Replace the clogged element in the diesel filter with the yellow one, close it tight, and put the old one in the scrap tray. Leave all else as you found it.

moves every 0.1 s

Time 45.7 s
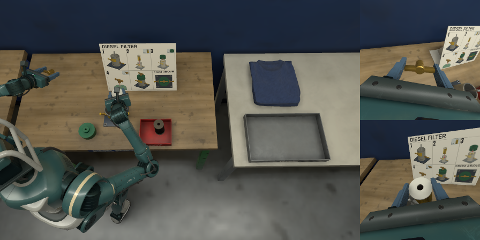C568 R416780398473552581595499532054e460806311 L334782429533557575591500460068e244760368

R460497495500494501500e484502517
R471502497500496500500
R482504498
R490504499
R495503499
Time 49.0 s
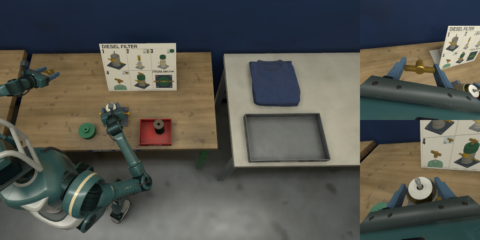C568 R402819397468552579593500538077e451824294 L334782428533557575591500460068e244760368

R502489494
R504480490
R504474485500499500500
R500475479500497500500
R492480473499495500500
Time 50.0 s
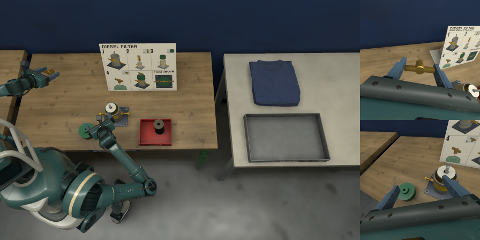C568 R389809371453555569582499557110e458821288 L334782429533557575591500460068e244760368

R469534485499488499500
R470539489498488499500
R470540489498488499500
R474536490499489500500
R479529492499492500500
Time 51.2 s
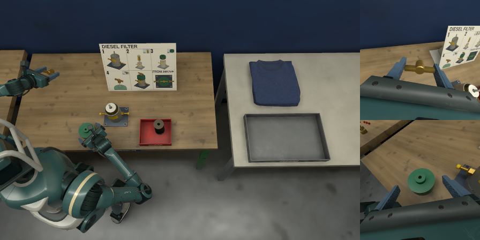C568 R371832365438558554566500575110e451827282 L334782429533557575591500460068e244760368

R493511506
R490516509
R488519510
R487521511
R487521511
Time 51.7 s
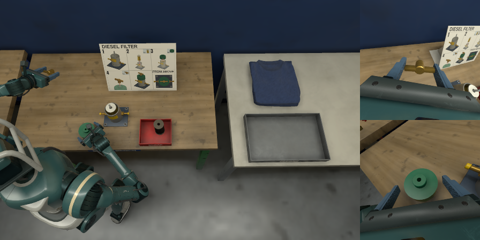C568 R366841369438558554566501575110e446830284 L334782428533557575591500460068e244760368

R489517509
R491513507501500499460
R495508504500500499460
R498503502500500500460
R500500501500500500460
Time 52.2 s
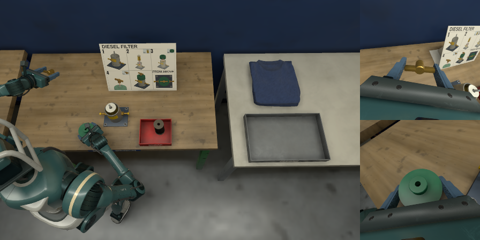C568 R362847373439558554566500575092e442832286 L334782429533557575591500460068e244760368

R500500500500500500490
R500500500500500500490
R500500500500500500490
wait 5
R501491500
R501481501
R503467503
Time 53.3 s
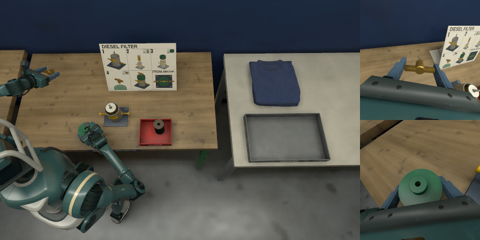C568 R362844373439558554566500575092e442831287 L334782429533557575591500460068e244760368

R505458504
R507451505
R509448507
R509448507
R510449507
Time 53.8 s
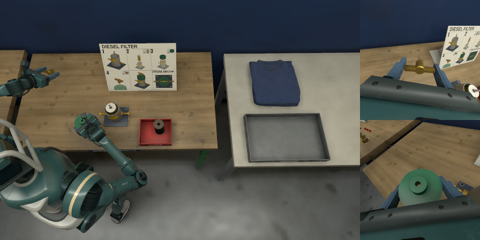C568 R366818375439558553565500576092e445826300 L334782429533557575591500460068e244760368

R512454508500503501500
R516461510500505501500
R522473514501509500500
R528485518501513500500
R532494521500516500500
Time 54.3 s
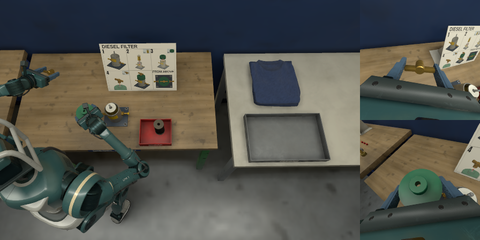C568 R376801382445558561575500567092e448819309 L334782429533557575591500460068e244760368

R534497522500518500500e501500498
R535498521501518499500
R534499520501516499500
R533501519500513500500
R529504517500509500500
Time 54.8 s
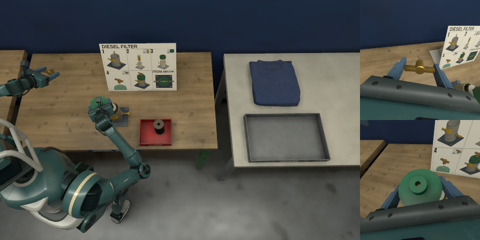C568 R393801392464558573590500544092e450818308 L334782429533557575591500460068e244760368

R522505513501505500500
R515504508
R508502504500501500500
R504501502
hold
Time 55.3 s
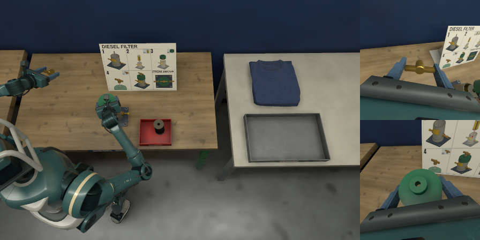C568 R401803398469558576593500537092e451818307 L334782429533557575591500460068e244760368

hold
R500499500
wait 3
R500505499
R500512499
R500518500
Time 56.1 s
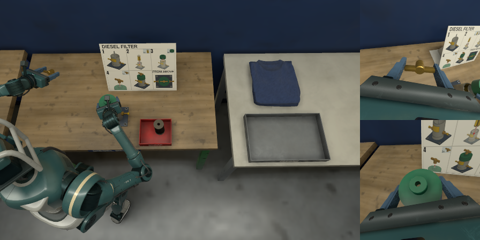C568 R401807398469558576593500537092e451819305 L334782429533557575591500460068e244760368

R500519500
R500518499
R500515499
R500513499
R500511500
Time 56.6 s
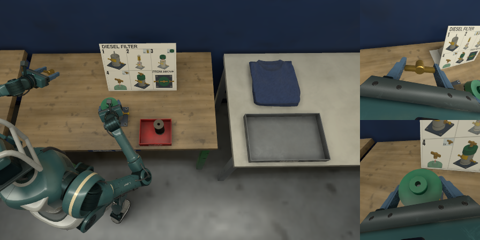C568 R401815398469558576593500537092e451822300 L334782429533557575591500460068e244760368

R500511500
R500511500
R500510500
R500506500
R499504500
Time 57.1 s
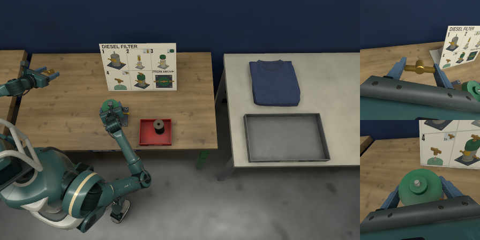C568 R401820398469558576593500537092e450823297 L334782428533557575591500460068e244760368

hold
hold
R500502500500499500512
hold
hold
hold
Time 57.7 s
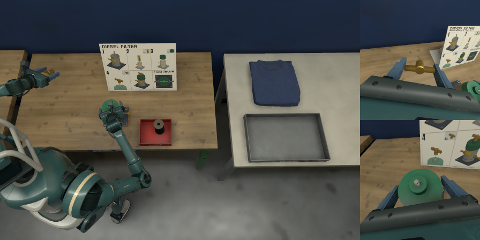C568 R401820398469558576592500538104e450823297 L334782429533557575591500460068e244760368

R500499499500500500506 L501500499499500500500
R502494494 L509502496496498500500
R505487488 L518504492493496501500
R508480482 L528506487489494502500
R510476479 L533508484486493503500
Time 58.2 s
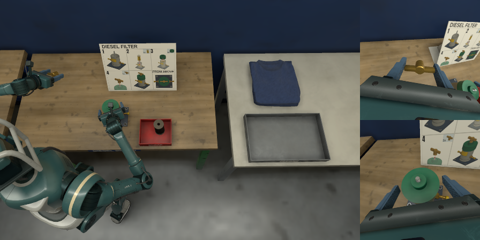C568 R403816393469558576592500538110e453822295 L341784425528565570593497465068e252758376

R516476479 L536509482484493503500
R524478480500499500500e518490486 L537509482484493502500e548488529
R534482483500498500500 L537509481484492502500
R541486485500497500500 L537508481485492503500
R546487487500497501500 L537509481484493503500
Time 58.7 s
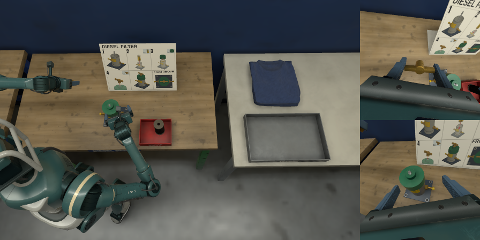C568 R418805383467558575591500540110e464815286 L360789416516584552598494480068e277753391

R547487487500497501500 L537509481484493502500
R547487487500496500500 L537508481485492502500
R547487487500496500500e514483477 L537507481485492502500
R548487487500497500500e511485480 L537507481484492502500
R547488486500497500500e509486483 L537508481484493502500
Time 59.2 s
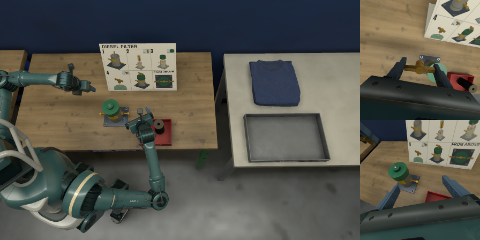C568 R443798376462557572589500546110e473806273 L380793406506596527600495496068e303753395

R547487486500497500500 L537508480485493502500
R545488487500497500500 L537507480485493502500
R538490489500497500500 L535508482487493502500
R529492492500498500500 L531509485490495501500
R516496496 L523509489494497500500
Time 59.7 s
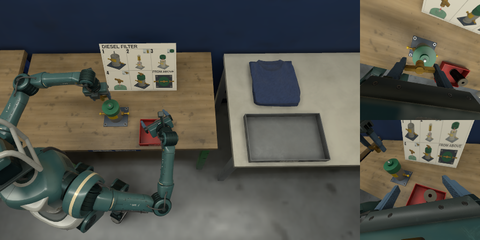C568 R465793370458557570586500551110e477799268 L399798396500600502600499509068e325756393

L515507493498499500500
L508504497
L504502499500500500500
L502501500
hold
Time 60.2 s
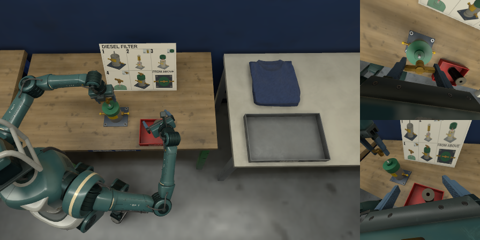C568 R466793370458557570586500551110e477799268 L404800394500600500599500510068e330757391

hold
hold
L499507500
L498515501
L499518501
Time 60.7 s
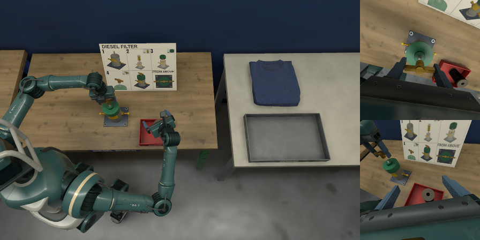C568 R466793370458557570586500551110e477799268 L404804395500600500599500510068e329759392

L500515500
L500512500
L500509500
L500507500
L500505500
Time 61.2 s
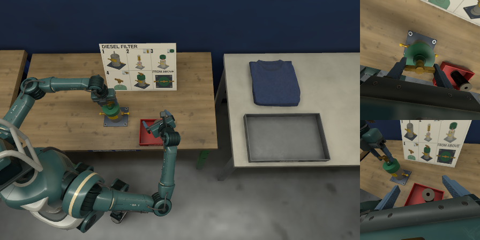C568 R466793370458557570586500551110e477799268 L404810394500600500599500510068e329762392

L500504500
L500504500500501500500
L501503500499507500500
L501501499500517500500
L501501499500534500500
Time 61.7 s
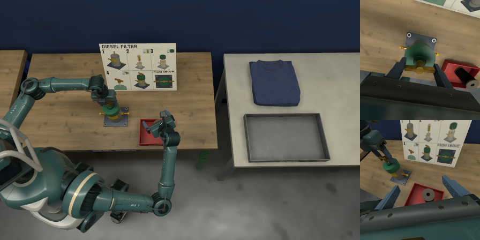C568 R466793370458557570586500551110e477799268 L404811395500600500600500493068e329762392

L502501499500549500500
L502501499500555500500
L502501499500554500500
L502498499501542500500
L502496499501527500500
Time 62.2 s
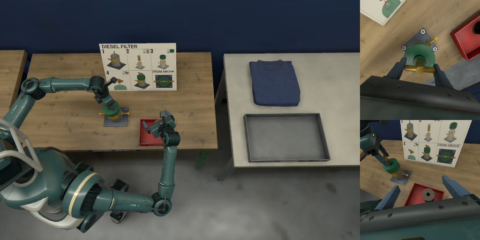C568 R466793370458557570586500551110e477799268 L404811394500600500563500423068e329762392

L502495499500513500500
hold
hold
L502496499501501499512
hold
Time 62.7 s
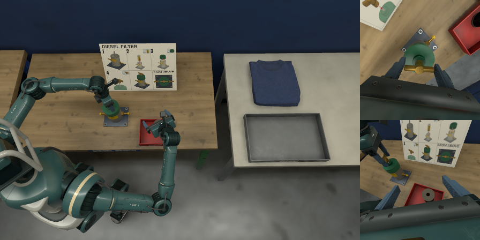C568 R466792370458557570586500551110e477799268 L404810394500600500554500416077e329762392

L500497500
R500500500
L501501502500500500505
L509503510
L515505519
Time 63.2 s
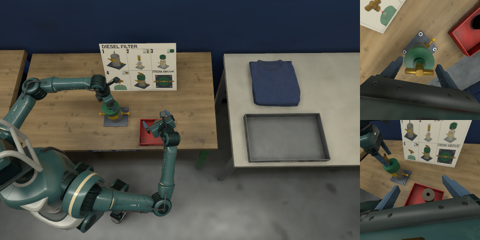C568 R466792370458557570586500551110e477799268 L407810397500600500554500416085e331761391

L505504520
L490501514500499500500
L481500496500495500500
L478500478500491500500
L472500478500490500500
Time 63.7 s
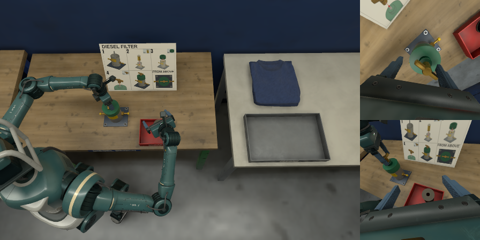C568 R466793370458557570586500551110e477799268 L400811396500600500561500421085e327762393

L465500490500490500500
L465500507499490500500
L471500520499489501500
L485500529499489501500
L500500531500489500500
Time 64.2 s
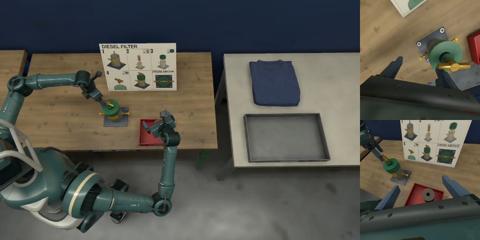C568 R466792370458557570586500551110e477799268 L387811403500600500575500434085e312763396

L515500525500489500500
L526500515500489500500
L531500499500489500500
L529500484501490500500
L520500471501490500500
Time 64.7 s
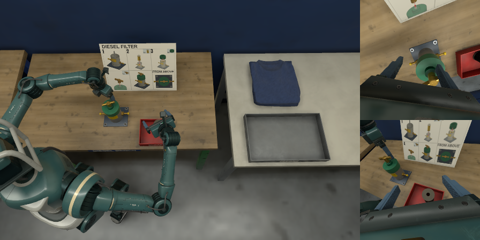C568 R466792370458558570586500551110e477799268 L400811404500600500587500450085e325762393

L508500464500489500500
L492500463500489500500
L478500468500490500500
L469501481499490500500
L465501496499489500500
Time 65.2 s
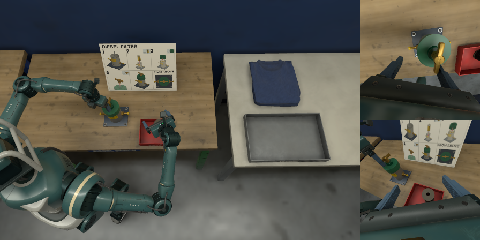C568 R466792370458557570586500551110e477799268 L391811390500600500595500469086e319763395

L469500511500489500500
L477500522500489500500
L492500529499489501500
L507501529499489501500
L522501521500490500500
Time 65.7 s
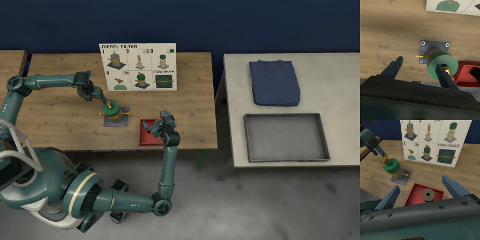C568 R466792370458557570586500551110e477799268 L385811400500600499599500486085e311764396

L531500509501490500500
L533499492500489500500
L530500479500489499500
L518500468500489499500
L505500462500489500500
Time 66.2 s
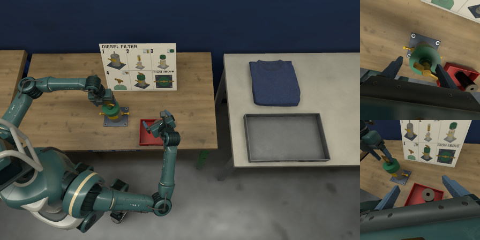C568 R466793370458558570586500551110e477799268 L399811393500600500600500509085e324763393

L489500464500490500500
L477500471500490500500
L468501486500489500500
L467501500499489500500
L474500515499490500500
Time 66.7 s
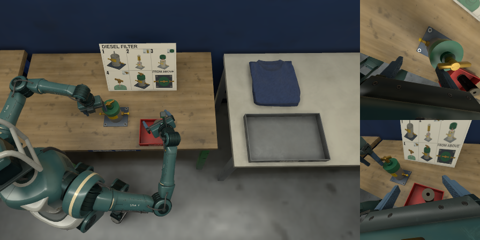C568 R466792370458557570586500551110e477799268 L388812384501600500597499526085e314764395

L484500525500490501500
L500501530500489501500
L515501528500489500500
L528500517500489500500
L535500504500489500500
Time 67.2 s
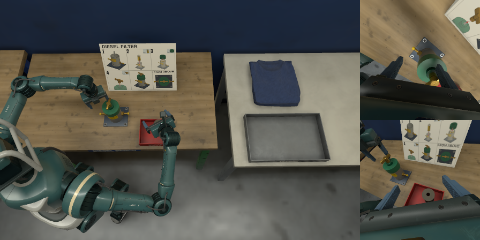C568 R466792370458558570586500551110e477799268 L392812396500600500589501546085e316764395

L535500488500489500500
L529500475500489500500
L516500465501490499500
L502500462501490499500
L487500467500490500500
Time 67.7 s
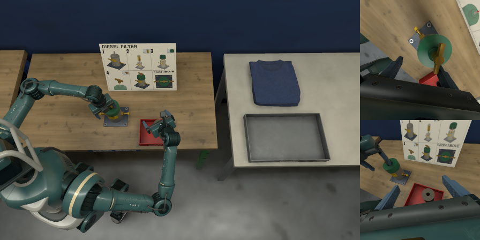C568 R466792370458557570586500551110e477799268 L401812382500600501578499563085e327764392

L475500477499489500500e480498506
L470500492499489500500
L470500506499490500500
L479500520499490500500
L491501529500489500500
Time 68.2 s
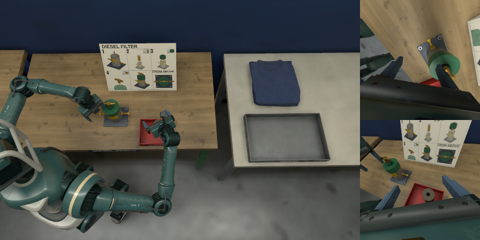C568 R466792370458557570586500551110e477799268 L388812383501600500564500577085e315764395

L508501531500489501500
L521500526500489501500
L530500512500490500500
L532500500500490500500
L522500495
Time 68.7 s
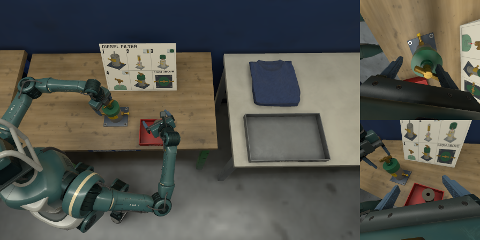C568 R466792370458558570586500551110e477799268 L400812390499600499548501588085e324763393

L511500497501498499500
hold
hold
L500500500500500500500
hold
L500500500500501500487
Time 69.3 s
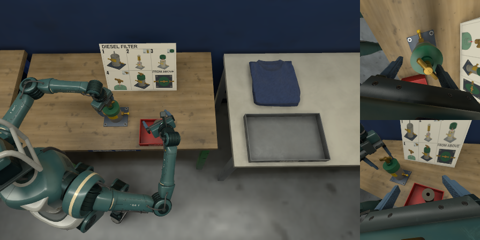C568 R466792370458557570586500551110e477799268 L401812390500600500548500588085e327763393

L501500502500504500500
L501500504500507500477
L502500504500509500500
L503500505500510500482
L504500506500510500500
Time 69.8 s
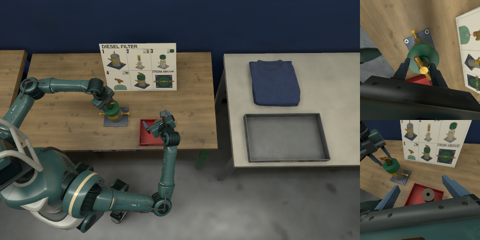C568 R466792370458557570586500551110e477799268 L403812393500600500559500580047e327763392

L504500505500510500500
L503500503500513500500
L501500501500517500500
L500500500500519500500
L501500499500519500500
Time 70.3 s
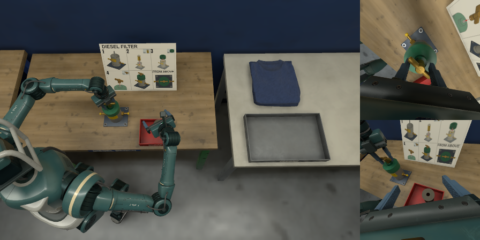C568 R466792370458557570586500551110e477799268 L403812394500600500579500561047e329763392

L501500499500519500500
L501500499500519499500
L501500499500519499500
L501500499500518500500
L501500499500512500500
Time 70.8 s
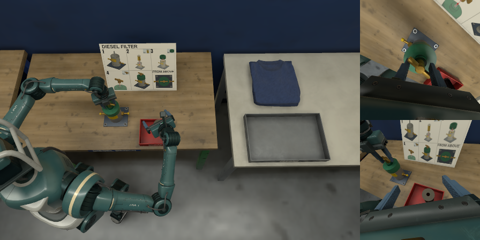C568 R466792370458557570586500551110e477799268 L403812394500600500594500535048e329763392

hold
hold
L500499499500496500500
L500496499500490500500
L500489499501493500500
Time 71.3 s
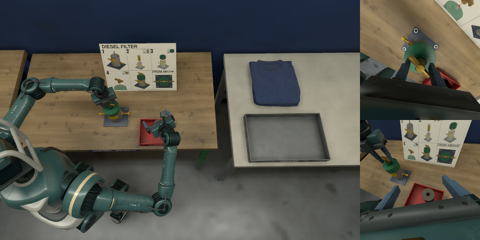C568 R466792370458557570586500551110e477799268 L404811394500600500590500543046e329762392

L500481500502499500540
L498473502505503500540
L495469504508506500540
L488473507511509501540
L482481510514511501540
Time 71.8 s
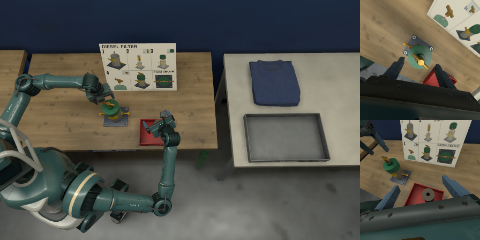C568 R466792370458557570586500551110e477799268 L400797396500599514594496533082e327754392

L477488512515512501532
L473491513515511501500
L472493513515511501500
L473493513515512501500
L473494512515512501500
